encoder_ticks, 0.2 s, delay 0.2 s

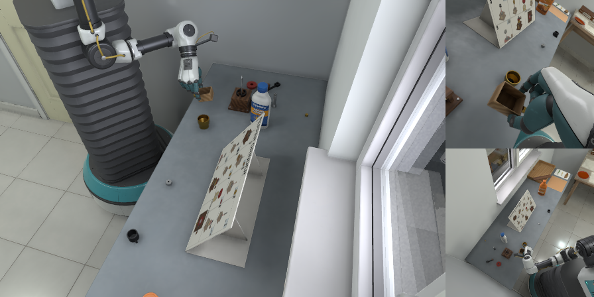R joints -10 3 99 -33 -103 129, 265 -367 89, 16 -12 -98, -62 -79 0, 24, tips 15 20 124, 15 73 125, 6 45 62, -10 42 56, -22 42 51. Torso joints 418. Base. Camera -154 -1252 873, 33 57 -75, 85 -52 -2
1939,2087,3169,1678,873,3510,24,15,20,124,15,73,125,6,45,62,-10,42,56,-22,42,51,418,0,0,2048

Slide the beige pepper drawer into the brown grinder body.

2149,2083,2943,1773,788,3569,9,16,40,119,18,53,120,6,44,63,-11,43,56,-21,41,52,418,0,0,2048
